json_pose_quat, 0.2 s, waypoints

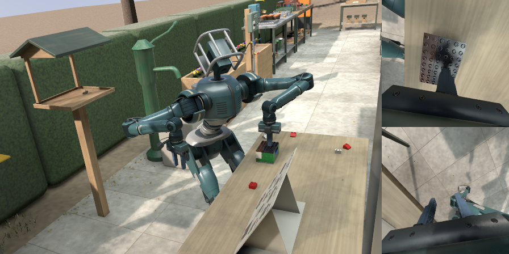R 235 -425 136, 1 0 -100, -99 -14 -1, 46. L 322 95 95, 0 0 -100, 88 48 0, 0. Base. Camera 1502 -1143 917, -78 50 -38, 57 82 -10
{"right": {"position": [0.235, -0.425, 0.136], "rotation": [0.004, -0.756, 0.654, -0.003], "gripper": 0.046}, "left": {"position": [0.322, 0.095, 0.095], "rotation": [0.002, -0.509, -0.861, 0.000], "gripper": 0.000}, "base": [0.000, 0.000, 0.000]}

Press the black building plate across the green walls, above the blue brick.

{"left": {"position": [0.297, 0.140, 0.095], "rotation": [0.003, -0.510, -0.860, -0.001]}}
